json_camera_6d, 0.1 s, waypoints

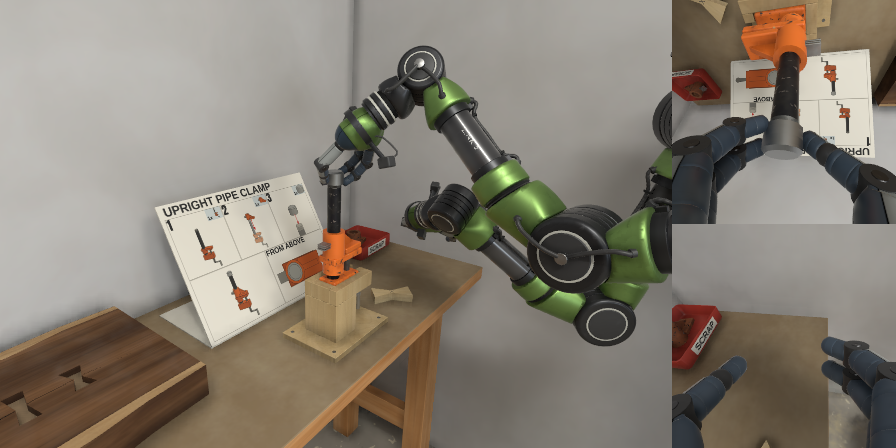R 235 16 1068, 34 25 91, 91 16 -38, 66, tips 0 -42 146, 12 41 147, -12 41 147. L -1 -89 819, -38 59 71, -78 21 -59, 27, tips 0 22 144, 12 -22 146, -12 -21 146. Base. Camera 528, 1 -94 -33
{"right": {"position": [0.235, 0.016, 1.068], "rotation": [0.238, -0.956, 0.174, 0.910, 0.157, -0.383], "gripper": 0.066, "thumb": [0.000, -0.042, 0.146], "index": [0.012, 0.041, 0.147], "middle": [-0.012, 0.041, 0.147]}, "left": {"position": [-0.001, -0.089, 0.819], "rotation": [0.496, 0.781, -0.380, -0.780, 0.209, -0.590], "gripper": 0.027, "thumb": [0.000, 0.022, 0.144], "index": [0.012, -0.022, 0.146], "middle": [-0.012, -0.021, 0.146]}, "base": [0.000, 0.000, 0.000]}

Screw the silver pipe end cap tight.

{"right": {"position": [0.235, 0.016, 1.068], "rotation": [0.237, -0.954, 0.181, 0.912, 0.155, -0.380], "gripper": 0.066, "thumb": [0.000, -0.042, 0.146], "index": [0.012, 0.042, 0.147], "middle": [-0.012, 0.042, 0.147]}, "left": {"position": [-0.004, -0.088, 0.817], "rotation": [0.044, 0.839, -0.542, -0.998, 0.015, -0.057], "gripper": 0.012, "thumb": [0.000, 0.006, 0.138], "index": [0.012, -0.008, 0.142], "middle": [-0.012, -0.008, 0.142]}, "base": [0.000, 0.000, 0.001]}
